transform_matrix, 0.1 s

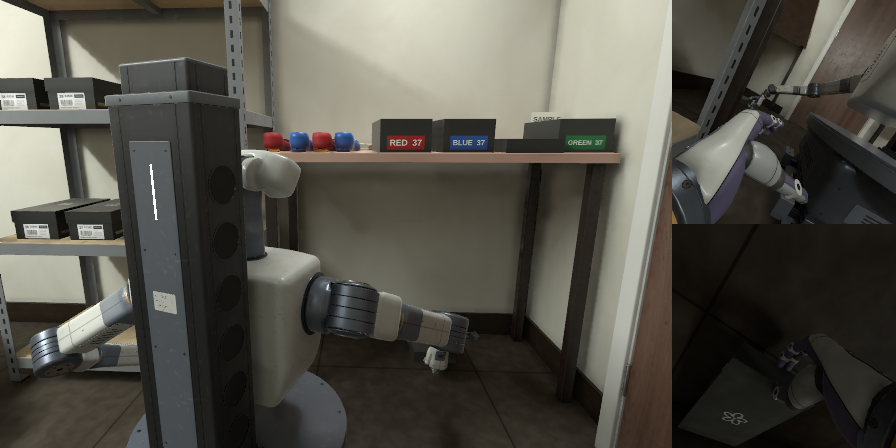R 745 -314 67, 83 34 -44, -43 -11 -90, 29, tips 16 25 124, 24 68 125, 6 71 125, -10 43 56, -22 41 51. L 195 277 195, -45 -86 -24, -79 51 -34, 96, tips 15 12 123, 21 -106 124, 4 -106 125, -13 -107 122, -28 -104 102. Base. Camera -588 -461 854, 90 37 -21, 38 -93 0
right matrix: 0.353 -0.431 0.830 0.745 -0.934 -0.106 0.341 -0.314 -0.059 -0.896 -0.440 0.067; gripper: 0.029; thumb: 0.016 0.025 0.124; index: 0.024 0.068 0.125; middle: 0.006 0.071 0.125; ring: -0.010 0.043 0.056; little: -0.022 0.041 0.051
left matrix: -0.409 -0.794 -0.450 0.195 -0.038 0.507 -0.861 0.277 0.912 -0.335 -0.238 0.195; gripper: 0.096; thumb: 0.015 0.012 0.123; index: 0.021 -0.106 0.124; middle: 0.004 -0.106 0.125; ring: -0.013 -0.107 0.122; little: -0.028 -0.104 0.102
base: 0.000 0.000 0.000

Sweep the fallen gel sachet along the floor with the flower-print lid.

right matrix: 0.352 -0.427 0.833 0.757 -0.934 -0.109 0.339 -0.336 -0.054 -0.898 -0.437 0.065; gripper: 0.014; thumb: 0.020 0.064 0.107; index: 0.021 0.049 0.119; middle: 0.005 0.044 0.110; ring: -0.010 0.043 0.055; little: -0.021 0.041 0.052
